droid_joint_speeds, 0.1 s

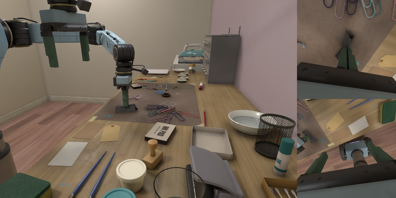R joints 106 -2 -88 69 -76 98 -109, 450 69 249, 0 0 -100, 0 -100 0, 110. L joints 91 54 -105 93 92 -73 58, 478 311 36, 2 -6 -100, 33 -94 6, 2. Torso joints 174. Camera 843 -338 312, -35 88 -33, 93 37 -2

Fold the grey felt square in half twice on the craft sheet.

[0.00, 0.00, 0.00, 0.00, 0.00, 0.00, 0.00, 0.00, -0.35, 0.48, 0.34, 0.09, 0.50, 0.75, -0.63, 1.00, 0.000]
